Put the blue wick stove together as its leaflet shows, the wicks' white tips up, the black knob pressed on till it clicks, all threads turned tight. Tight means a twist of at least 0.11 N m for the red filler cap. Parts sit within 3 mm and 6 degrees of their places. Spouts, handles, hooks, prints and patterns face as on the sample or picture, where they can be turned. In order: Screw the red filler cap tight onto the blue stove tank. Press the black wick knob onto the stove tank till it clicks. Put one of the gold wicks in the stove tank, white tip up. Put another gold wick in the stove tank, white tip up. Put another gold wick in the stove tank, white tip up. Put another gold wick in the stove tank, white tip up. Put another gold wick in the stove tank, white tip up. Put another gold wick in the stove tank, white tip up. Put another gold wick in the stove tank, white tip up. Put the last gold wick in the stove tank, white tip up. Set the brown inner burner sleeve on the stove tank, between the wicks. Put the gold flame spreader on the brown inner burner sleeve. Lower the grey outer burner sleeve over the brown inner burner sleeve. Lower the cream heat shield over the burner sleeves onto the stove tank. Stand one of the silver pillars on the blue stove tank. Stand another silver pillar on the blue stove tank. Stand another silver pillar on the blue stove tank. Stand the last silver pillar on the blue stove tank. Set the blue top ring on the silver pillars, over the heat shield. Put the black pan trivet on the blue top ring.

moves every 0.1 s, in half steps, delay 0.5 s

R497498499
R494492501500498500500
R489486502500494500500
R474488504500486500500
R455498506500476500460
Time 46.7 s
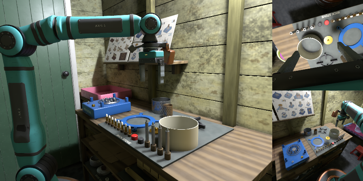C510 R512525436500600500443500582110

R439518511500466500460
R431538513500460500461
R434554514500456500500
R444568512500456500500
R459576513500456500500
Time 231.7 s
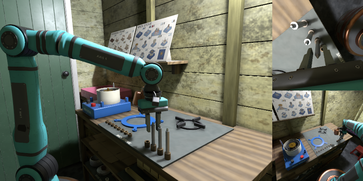C510 R511572417500600500403500474029

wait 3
R498496501
R498484501
R497468502
R494442506
R488422514
R472414540
R455420566
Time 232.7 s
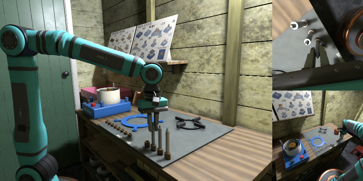C510 R512572417500600500403500474013

R439438590
R429452603
R424466610
R421476614
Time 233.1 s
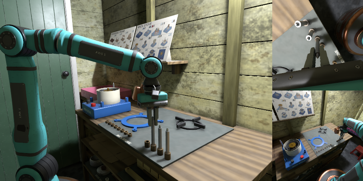C510 R511562419500600500403500474013

R419482613
R417486615
R416488613
R416488613
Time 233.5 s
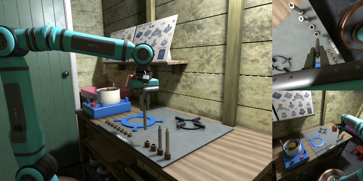C510 R501552434500600499403500474013

R416490613
R414490614
R413490612
R413490612
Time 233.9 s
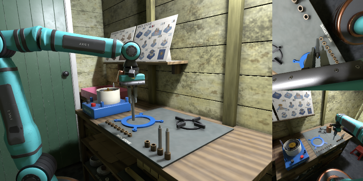C510 R488549453500600499403500474013

R414492609
R415490611
R415490611
R415490611
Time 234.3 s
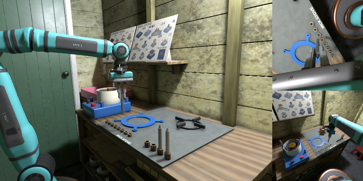C510 R476548470500600499403500474013

R416490613
R416490613
R417490615
R418490616
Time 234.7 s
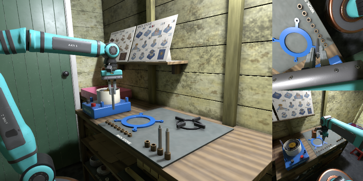C510 R459546492500600499403500474013

R421490617
R424492619
R425490621
R428490622
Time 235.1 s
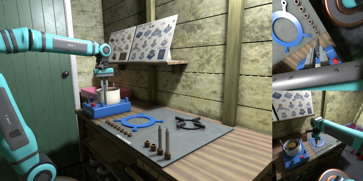C510 R446545511500600499403500474013

R429490623
R432492624
R435494625
R436496624
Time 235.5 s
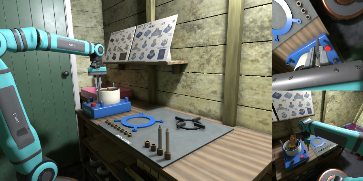C510 R433543531500600499403500474013

R440500619
R449506610
R463512582
R476516554
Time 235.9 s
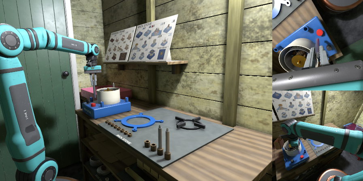C510 R422542549500600499403500474013

R488510526
hold
hold
hold
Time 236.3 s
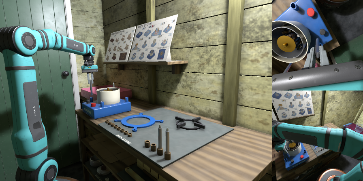C510 R412542569500600499403500474013

hold
hold
R501498495
hold
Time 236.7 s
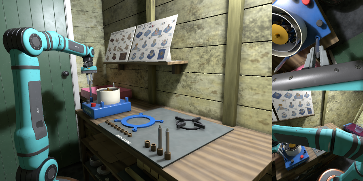C510 R409544577500600500403500474013

R501498495
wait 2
R499504498
R499512498502500499500
R499528498
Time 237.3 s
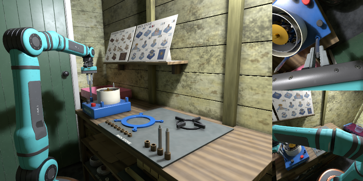C510 R410544577500600500403500474013

R501540497
R501550497
R501552497
R499540498
R499528498
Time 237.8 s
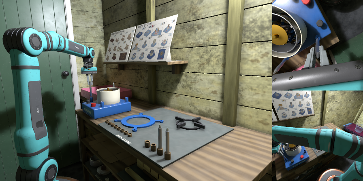C510 R410546577500600500403500474013

hold
R501510497
hold
hold
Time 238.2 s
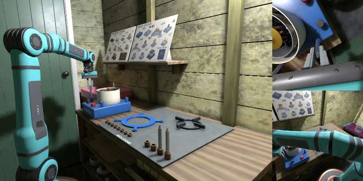C510 R410555577500600500403500474013

R499504498
R501502497500500500513
hold
hold
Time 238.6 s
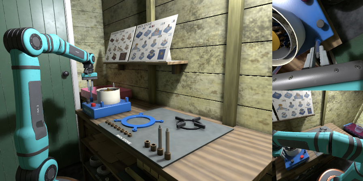C510 R410556577500600501403500474013

R498496497
R498492497
R498480497
R501466497
R501442497
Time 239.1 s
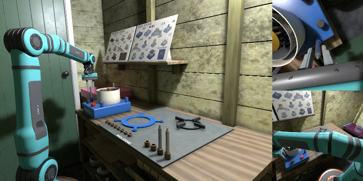C510 R410557577500600501403500474026

R503426493
R514426473
R530438449500500500503
R550458419
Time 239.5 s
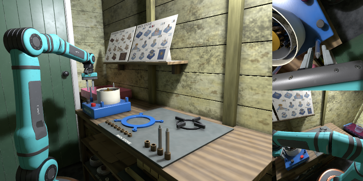C510 R410554576500600501403500474026

R564474399
R572488385
R574498382
R576504381
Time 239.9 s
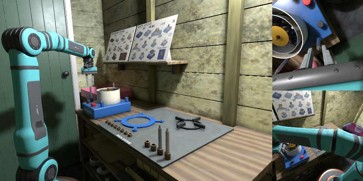C510 R412543573500600501403500474029

R576508381
R577512380
R577514380
R576514381
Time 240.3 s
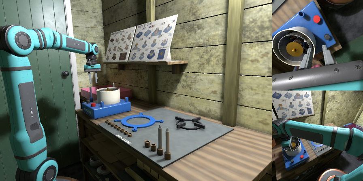C510 R422540558500600501403500474029

R576514381
R576516381
R576516381
R576516381
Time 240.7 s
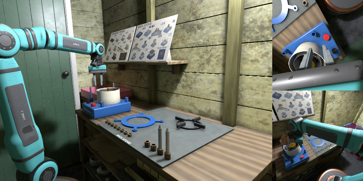C510 R436542535499600501403500474029

R577516382
R577516380
R578516381
R577516380
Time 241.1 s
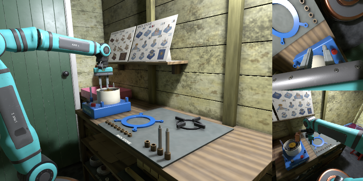C510 R447544518499600501403500474029

R576516381
R576516381
R577516382
R578514381
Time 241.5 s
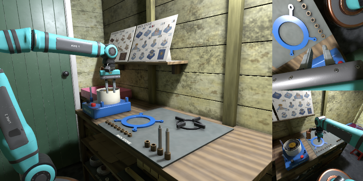C510 R462548495499600502403500474029

R577514380
R577512380
R577514380
R577512380
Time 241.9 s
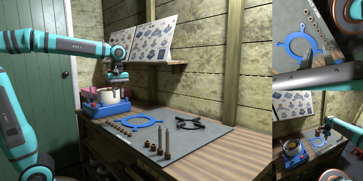C510 R473550478499600502403500474029

R577512380
R577510380
R577510380
R578510381
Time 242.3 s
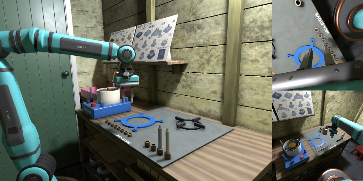C510 R486553458499600502403500474029

R577514382
R573516387
R565518398
R549520422
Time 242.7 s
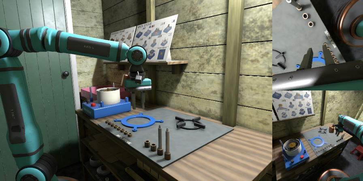C510 R499555437500600502403500474029

R533518450
R515512475497500499500
hold
R499500498
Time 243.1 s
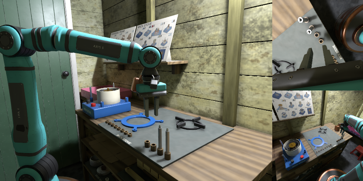C510 R513558416500600501403500474029

hold
hold
hold
hold
